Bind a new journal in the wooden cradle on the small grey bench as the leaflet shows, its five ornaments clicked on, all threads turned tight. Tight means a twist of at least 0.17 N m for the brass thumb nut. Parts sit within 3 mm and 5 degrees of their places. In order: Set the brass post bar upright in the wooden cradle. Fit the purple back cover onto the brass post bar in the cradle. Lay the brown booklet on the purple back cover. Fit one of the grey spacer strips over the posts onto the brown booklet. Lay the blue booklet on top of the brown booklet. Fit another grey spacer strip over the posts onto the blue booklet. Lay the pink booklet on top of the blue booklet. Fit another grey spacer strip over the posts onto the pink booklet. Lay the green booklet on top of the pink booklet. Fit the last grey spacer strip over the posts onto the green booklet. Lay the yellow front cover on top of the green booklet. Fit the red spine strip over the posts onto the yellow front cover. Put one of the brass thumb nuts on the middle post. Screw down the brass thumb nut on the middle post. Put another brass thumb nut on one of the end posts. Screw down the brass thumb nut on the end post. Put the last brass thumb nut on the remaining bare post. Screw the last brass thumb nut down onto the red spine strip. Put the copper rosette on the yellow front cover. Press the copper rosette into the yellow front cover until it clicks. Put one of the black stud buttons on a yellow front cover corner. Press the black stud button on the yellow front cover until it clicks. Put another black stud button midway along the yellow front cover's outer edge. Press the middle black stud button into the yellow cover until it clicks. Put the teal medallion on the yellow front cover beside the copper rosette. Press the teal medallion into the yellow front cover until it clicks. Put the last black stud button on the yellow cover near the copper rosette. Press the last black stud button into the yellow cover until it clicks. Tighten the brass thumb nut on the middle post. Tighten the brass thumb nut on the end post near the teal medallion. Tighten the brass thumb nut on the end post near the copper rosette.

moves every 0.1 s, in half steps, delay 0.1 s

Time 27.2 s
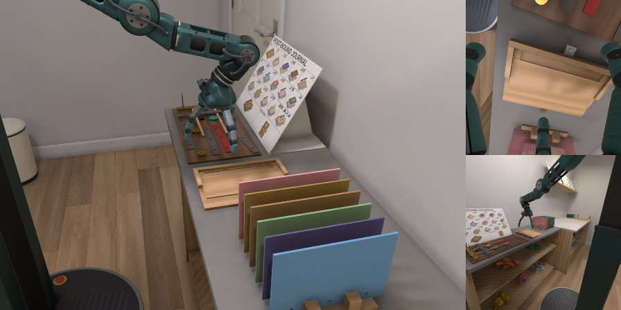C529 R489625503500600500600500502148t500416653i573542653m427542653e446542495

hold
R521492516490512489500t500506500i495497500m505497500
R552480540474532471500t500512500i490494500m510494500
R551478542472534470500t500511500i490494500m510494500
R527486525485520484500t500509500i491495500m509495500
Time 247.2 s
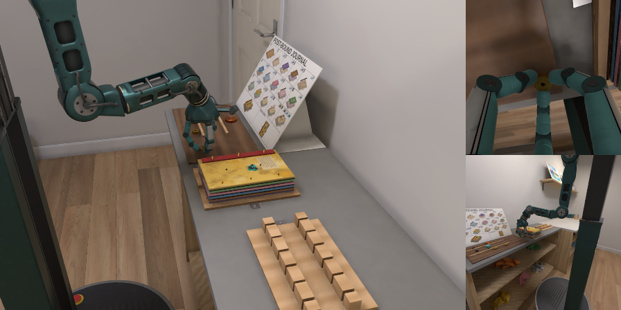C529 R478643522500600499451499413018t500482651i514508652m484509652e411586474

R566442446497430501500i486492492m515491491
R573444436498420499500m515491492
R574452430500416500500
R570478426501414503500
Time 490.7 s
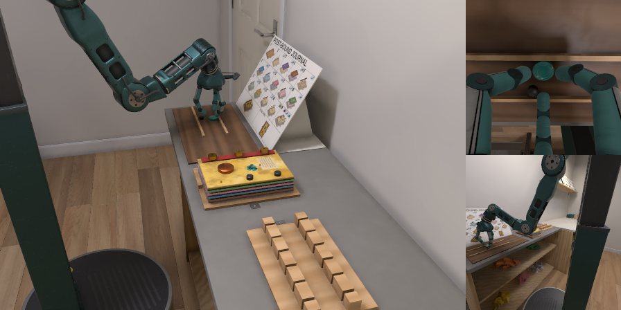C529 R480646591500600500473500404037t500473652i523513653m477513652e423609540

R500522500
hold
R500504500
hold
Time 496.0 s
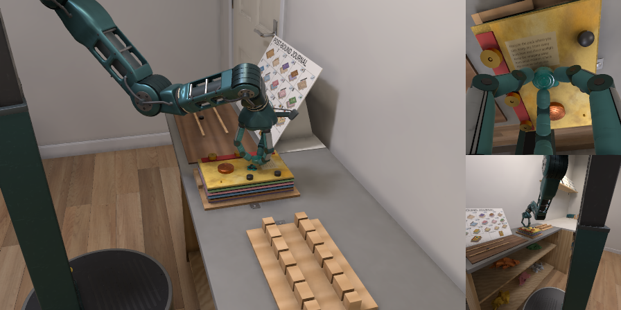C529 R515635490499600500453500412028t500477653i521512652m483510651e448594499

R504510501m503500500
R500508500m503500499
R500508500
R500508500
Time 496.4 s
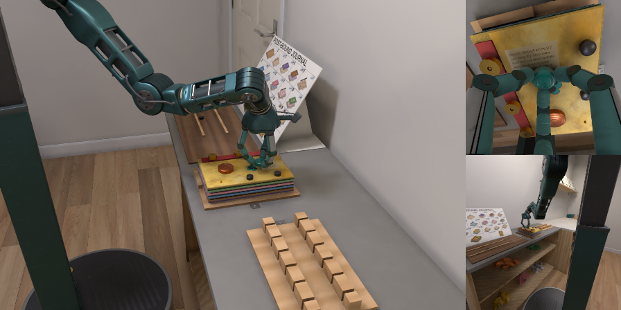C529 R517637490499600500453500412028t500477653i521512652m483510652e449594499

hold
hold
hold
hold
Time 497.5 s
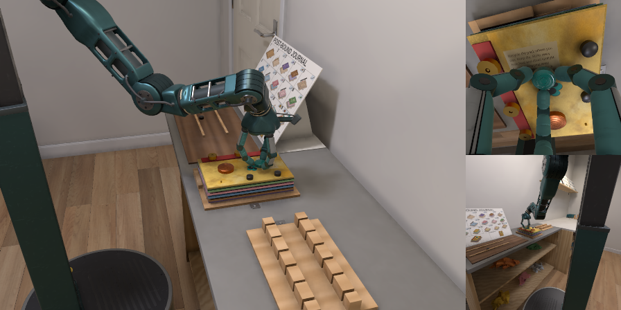C529 R517638490499600500453500412033t500475653i523513653m481511651e449594499

Rm497502501
R501492499
R504480498
R504478498499500499500t500506500i495497500m504498501
R503488500m504498500
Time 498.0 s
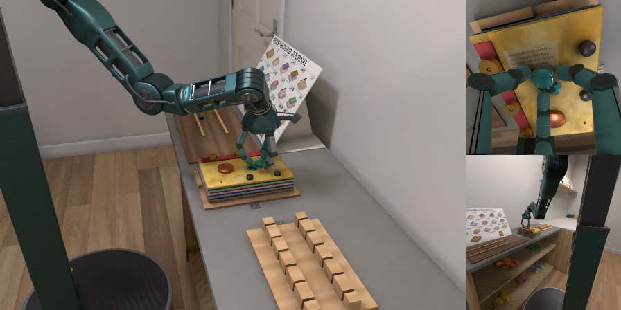C529 R517636490499600500453500412037t500473653i524514653m478513652e449593498

Rt500506500i495497500m505497500
Rt500506500i495497500m505497500
Rt500506500i495497500m505497500
Rt500506500i495497500m505497500
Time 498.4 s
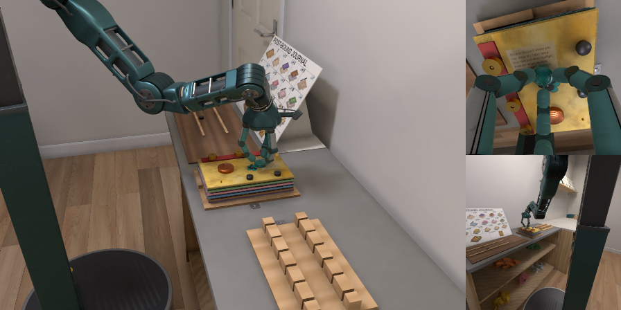C529 R517635490500600500453500412024t500480653i518511653m483510653e450593499

Rt500506500i495497500m505497500
Rt500506500i495497500m505497500
Rt500506500i495497500m505497500
Rt500506499i494497499m506497499
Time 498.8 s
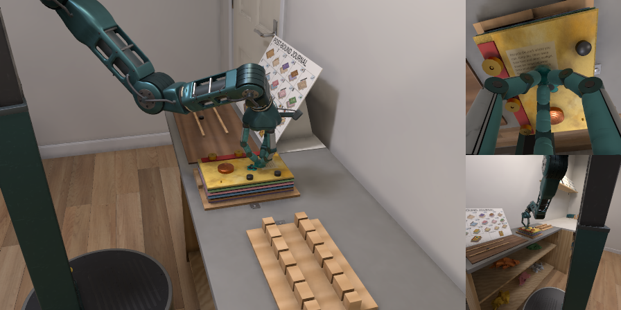C529 R517635490500600500453500412010t500488653i513507653m488507653e450593499

Rt500506499i494497499m506497499
Ri495497500m505497500
R500502500t500502499i497498498m503498498
R500506500t500505497i494497496m506496496
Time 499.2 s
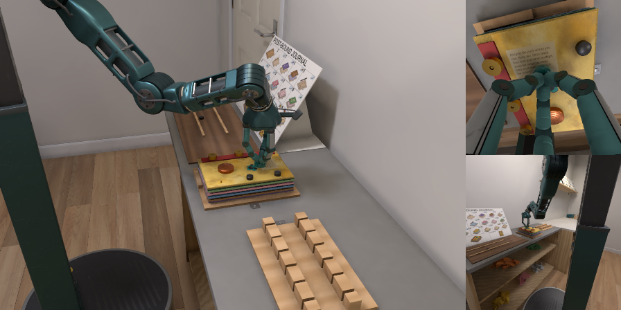C529 R517635490500600500453500412000t500493653i508504654m493504654e450593499

R500508500t500506497i494496496m507496496
R500510500t500506498
R500512500t500510495i488493493m512493493
R500514500t500521487i475485481m526485480
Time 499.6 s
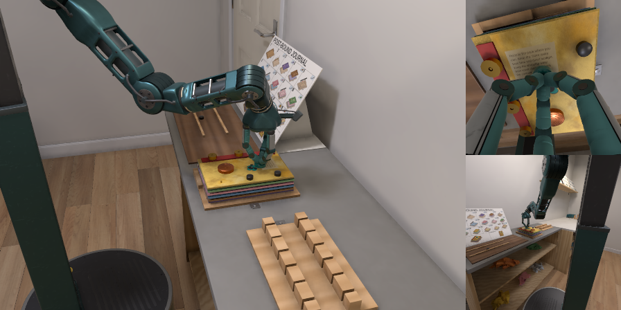C529 R517635490500600500453500412000t500493653i507504653m493504653e450593499

R500518500t500531477i465480466m536479465
R500520500t500531477i464479465m537479464
R500522500
Ri465480466
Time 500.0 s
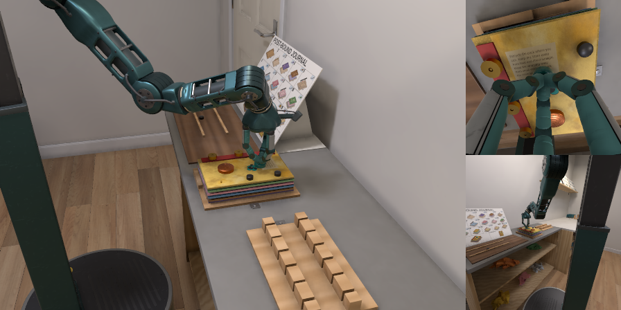C529 R517636490501600500453500412000t500495652i506503652m494503652e450593499

hold
hold
R499500499t500527481i468482471m532481470
R499482499t500512491i483490486m517490486
R501478499t500494499i503502498m497502498
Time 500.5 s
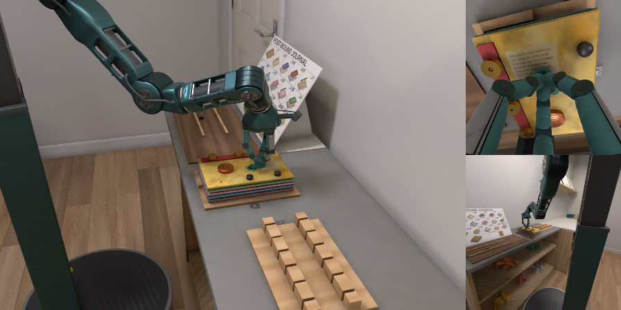C529 R517636490500600500453500412000t500494652i505503652m495503652e450593499

Rt500487500i510506500m490506500
Ri510506501
hold
hold
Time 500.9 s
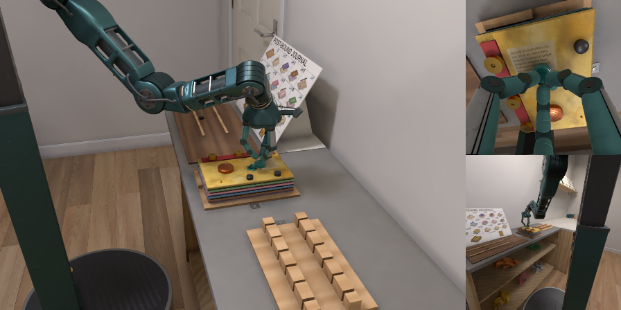C529 R517633490500600500453500412014t500484652i513507651m488507651e450593498

R501490501e500490500
R500474500e500476500
R500462500e500464500
R500464500e497464500
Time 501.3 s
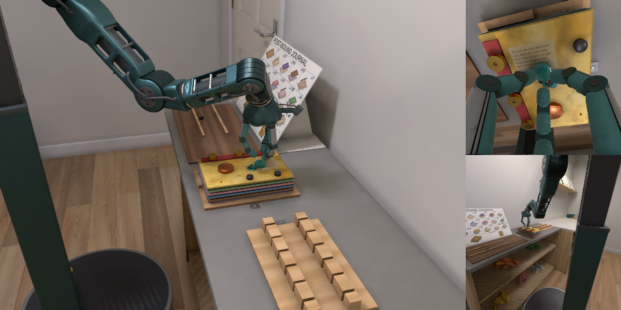C529 R517629490500600500453500412020t500481652i516509652m484509652e450588498

R500478500e497474500
hold
hold
hold
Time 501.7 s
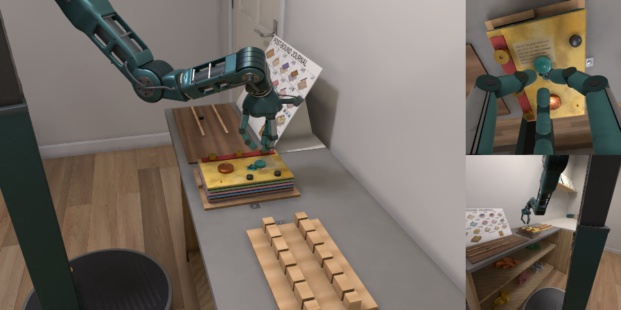C529 R517625490500600500453500412021t500481652i516509652m484509652e450585498

hold
hold
R486504549500490497500
R473510597501478496500
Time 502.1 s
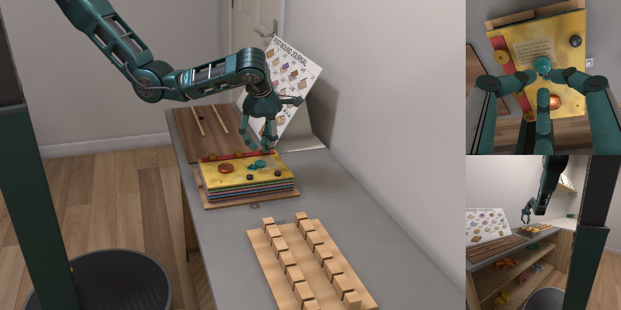C529 R517625490500600500453500412021t500481652i516509652m484509652e450585498

R465518621502472494500
R465516618501472496500
R462520616501470496500
R461522613501468496500
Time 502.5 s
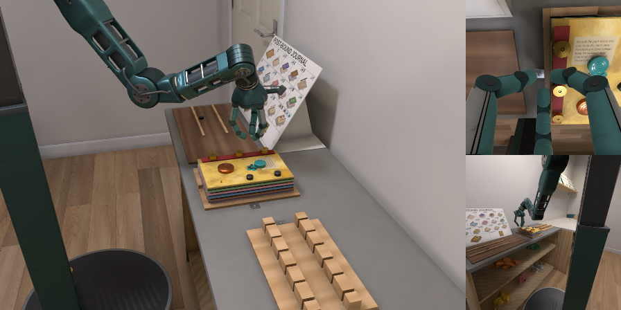C529 R510629515504600501472502404021t500481652i516509652m484509652e443593509

R459524613501466499500
R456524613501466499500
R454524612501466499500
R453524611501466499500
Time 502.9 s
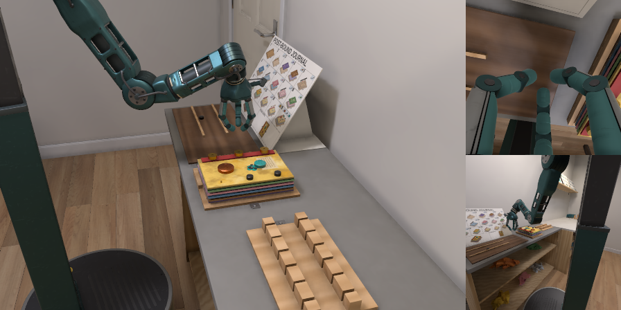C529 R501634538506600502496502400021t500481652i516509652m484509652e436598519

R451522609501464499500
R450520608501464499500
R447516608501462499500
R443514610500460500500
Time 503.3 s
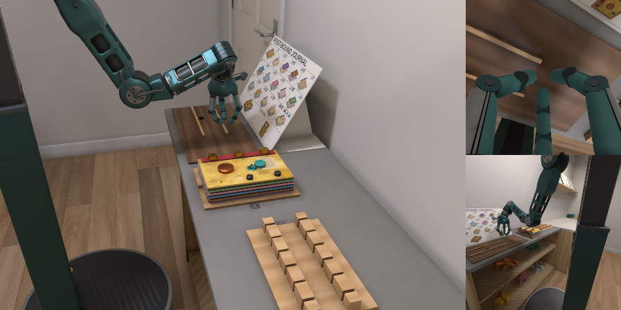C529 R490638564506600504525502403021t500481652i516509652m484509652e430601529

R440512607499454501500
R437508604496450504500
R435504603495446506500
R436504596493446507500
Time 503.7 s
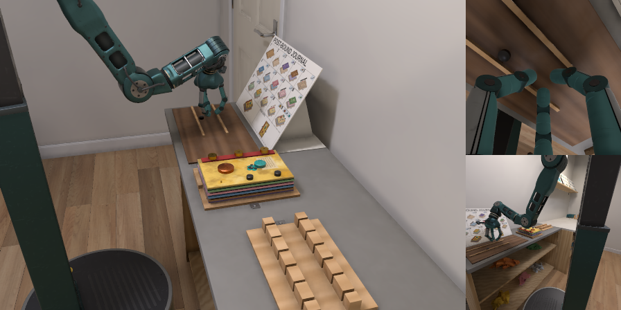C529 R478640583504600502553500415021t500481652i516509652m484509652e429601536

R460502561495464506500
R484500524
hold
hold
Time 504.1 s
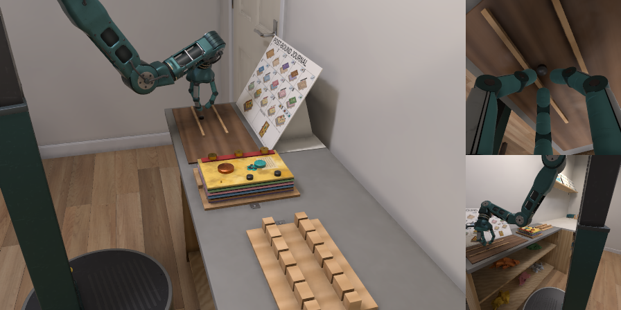C529 R471641594500600499569499428021t500481652i516509652m484509652e430598545

hold
hold
R501516499t500499500i501500500m498501500
R501530499
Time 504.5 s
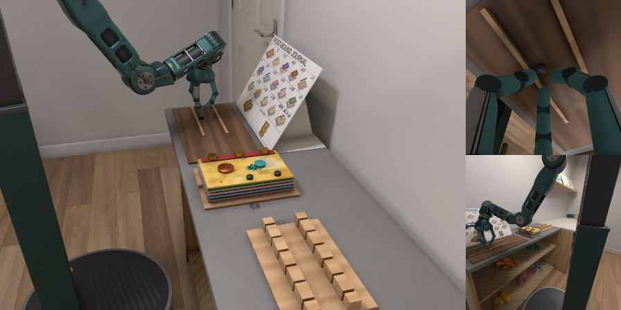C529 R471641594500600500569500428021t500481652i516509652m484509652e430598545

R501536499
R501532499
R501528499
R500522500
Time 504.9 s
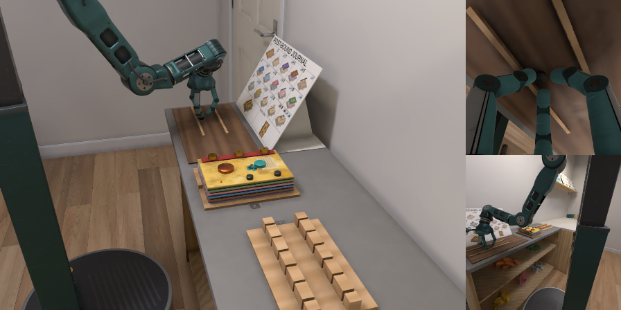C529 R471648593500600500569500428023t500480652i517510652m483510652e430598544

R500512500
hold
hold
Rt500501500i499500500m501499500
Rt500503499i496498498m503498498
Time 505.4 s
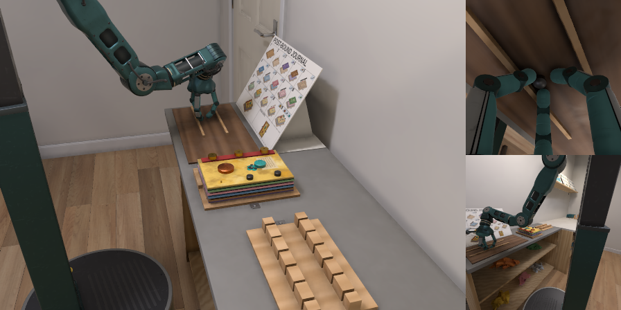C529 R471650593500600500569500428023t500480652i517510652m483510652e429598544

hold
Rm503498499
hold
hold
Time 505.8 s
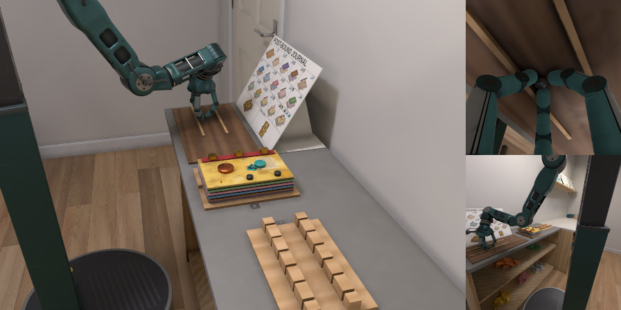C529 R471650593500600500569500428017t500482651i514508650m485509651e429598544

hold
hold
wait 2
R501488499
R502474491503504500500
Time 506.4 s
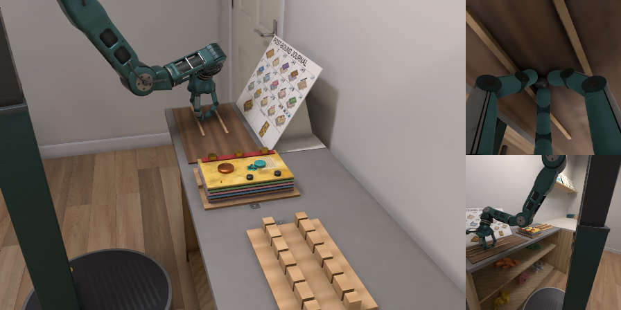C529 R471650593500600500569500428017t500482652i513508650m485509651e429598544

R510464471505518497500
R517462445508534494500
R527466415509550492500
R530472393509560492500
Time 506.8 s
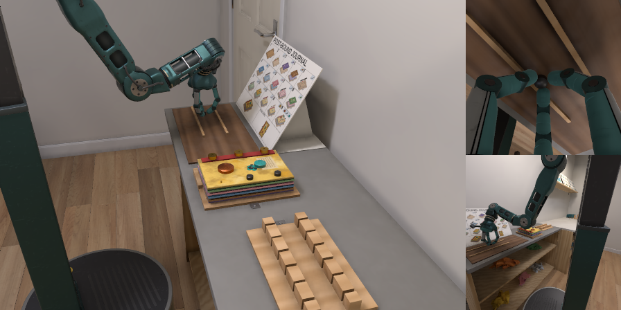C529 R474643586504600504556501417017t500482652i513508650m485509651e427601539

R531478381510562495500
R530480379505556497500
R528484378504550498500
R525486378501546499500
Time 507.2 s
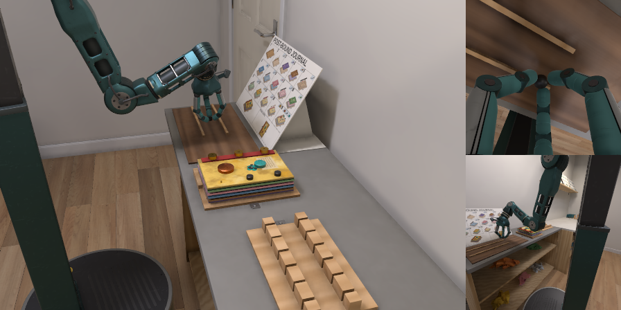C529 R481638561509599508517506402017t500482652i513508650m485509651e419605527

R522484375499544501500
R521482374497542500500
R519480376497542500500
R518480377499544501500m501498499
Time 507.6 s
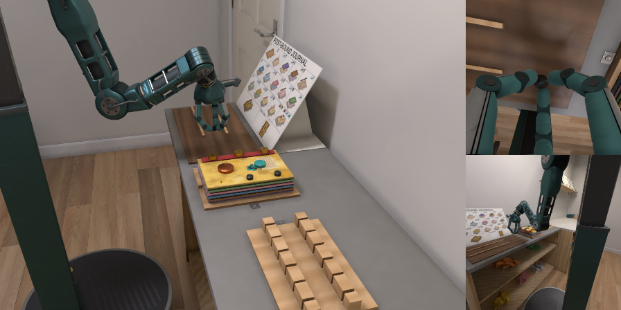C529 R485634535511599505486507401017t500482652i513508650m485509651e417606520

R519478376500544500500m501498499
R515482374500544500500m501498499
R512488375500542503500
R509496372500538506500
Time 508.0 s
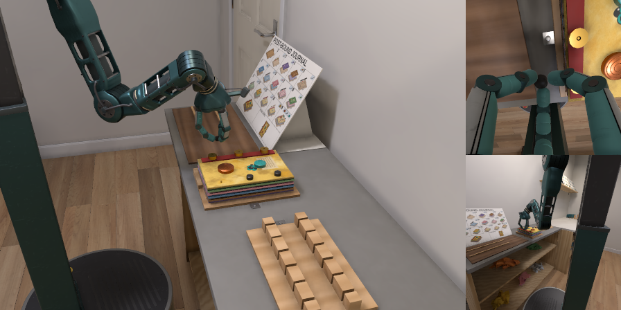C529 R488630509512599503455508411017t500482651i513508650m485508651e419605513

R506502372501534508500m501498500
R502510374499532513500m501498500
R501518375498528514500m501498499
R499520384498524514500m501498499
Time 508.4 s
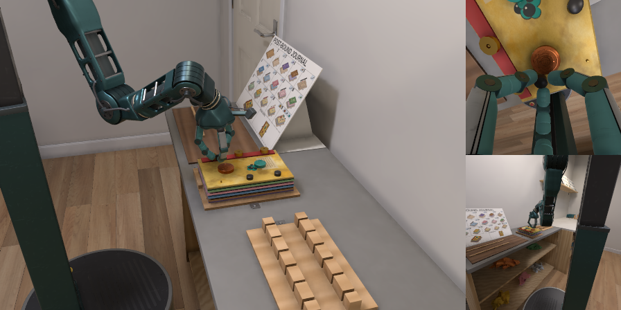C529 R489631483505600502435505424017t500482651i513508650m485508652e424602503

R498514426498514509500m501498499
R500504473m501498499
Rm501498499
R500498503m501498499
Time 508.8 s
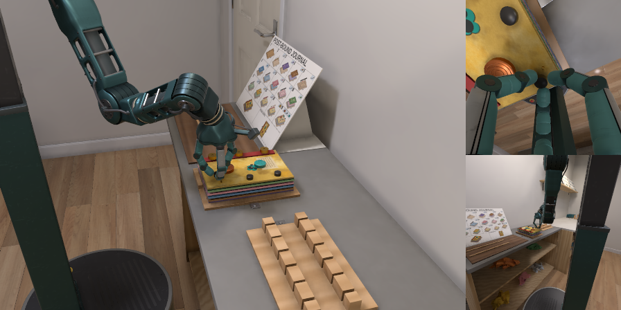C529 R489634470500600501428501430017t500482651i513508650m486508651e427598495

Rm501498500
R508504497499500499500m501498500
R515510492m501498499
R514512494497500500500m501498499
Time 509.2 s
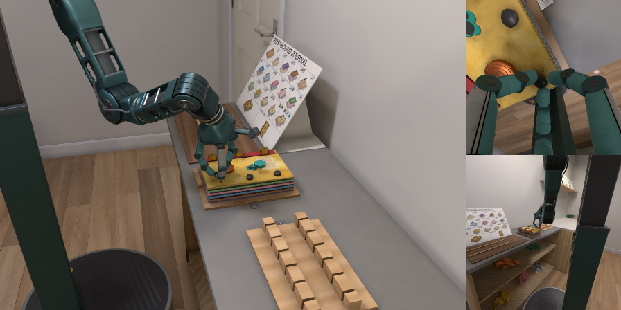C529 R490634469500600500428500430017t500482652i513508650m485508652e428598495

R508510497m501498499
R503508500m501498499
R500508500m501498499
R499508499m501498499
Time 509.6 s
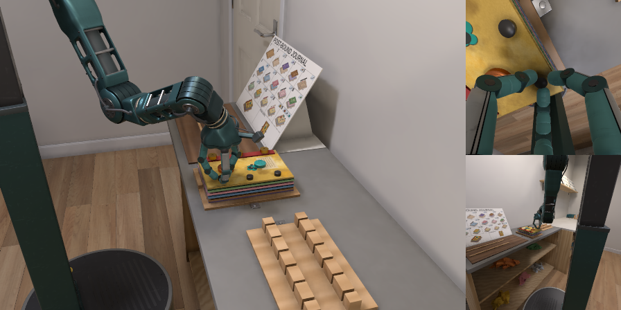C529 R492636469500600499428499430017t500482652i513508650m486508651e429598495

R500508500m501498500
Rm500498500
R500502500
Rt500501500
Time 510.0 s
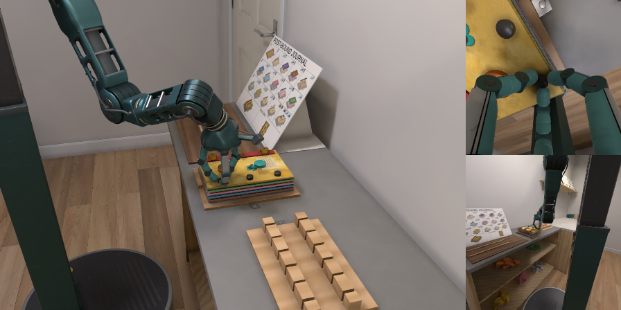C529 R492638469500600499428499430016t500482651i513508650m486508651e428598495

Rm502499499
Rm501499499
Rm501500500
R500498500t500500499m500500501
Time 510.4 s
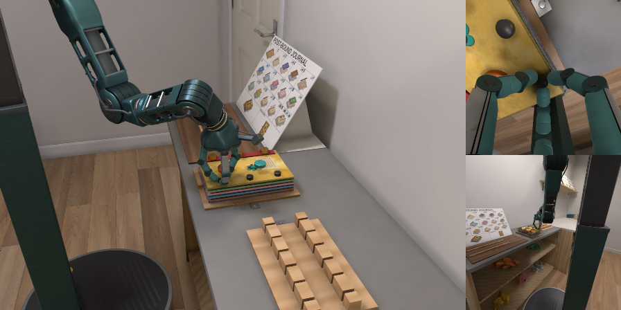C529 R492638469500600499428499430016t500482652i513508650m486508651e428598495

R499488504t500500499m500500501
R500478506t500499500m501500500
R500482506t500500501i501500501m499500500
Rt500499501i502501501m498501500
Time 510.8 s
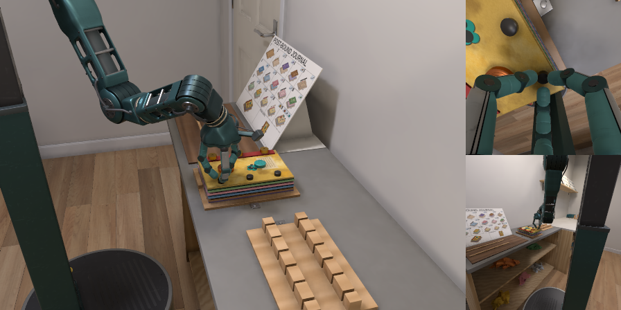C529 R492635469500600499428499430017t500482651i513508650m486508652e429598495

Rt500499501i503502502
Rt500501501i501500502m502499501
Rt500504500i498499501m503498500
Rt500505500i496498500m504498500
Rt500505500i495497500m505497500
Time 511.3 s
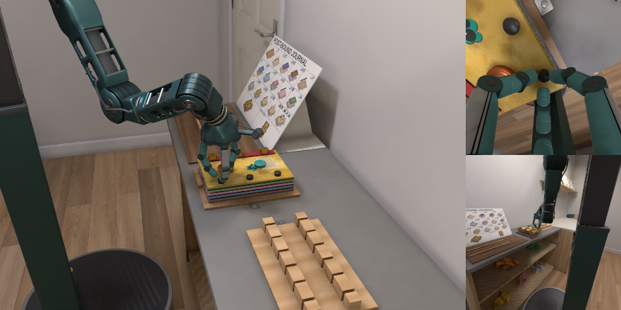C529 R491635469500600499428499430017t500483652i515509653m486508653e429598495

Rt500504500i496497500
Rt500504500i496497500m504497500
Rt500505500i495497500m505497500
Rt500504500i495497500m505497500
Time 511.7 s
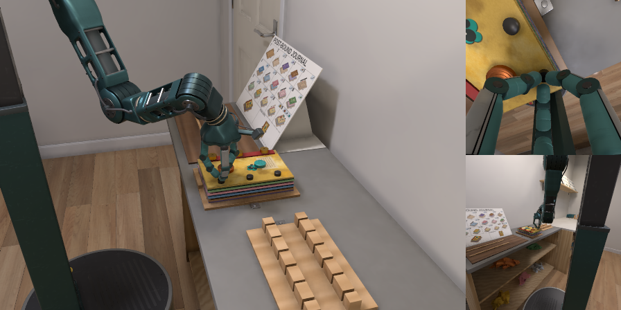C529 R491635469500600499428499430006t500489652i510506653m490506653e429598495

Rt500505500i495497500m505497500
Rt500503498i495497497m505497497
Rt500505498i494496496m507496496
R500502500t500505498i493496496m507496496
R500506500
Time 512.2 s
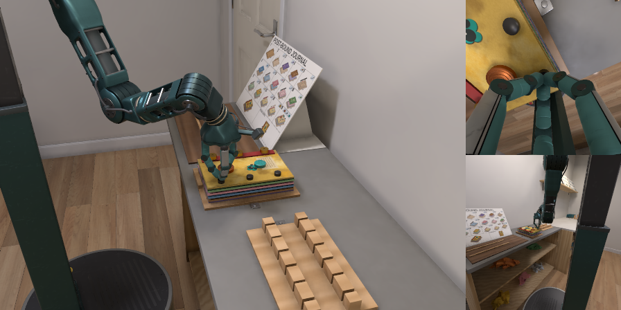C529 R491635469500600499428499430000t500492653i507504653m493504653e429598495

R500510500t500505498
R500510500
R500512500
R500516500
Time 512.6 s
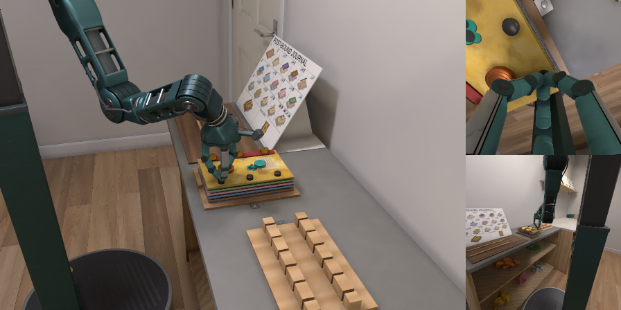C529 R492635469500600499428500430000t500492653i507504653m493504653e429598495

R500520500501500501500
R500524500
Rt500504498i494497497
hold
